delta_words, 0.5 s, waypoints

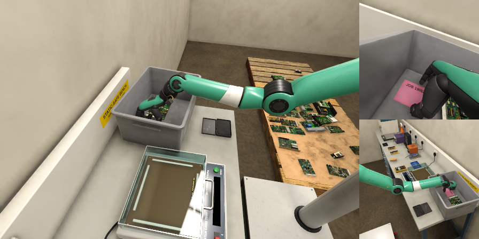R -123 619 581, -6 97 -23, -97 0 25, 43, tips 22 14 153, 21 102 155, 9 54 93. Camera 652, 3 70 71, 100 -4 0

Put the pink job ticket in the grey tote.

R right 18 up 179 away 11 tipaway 4 tipleft 4t499499501i500500500m500500500
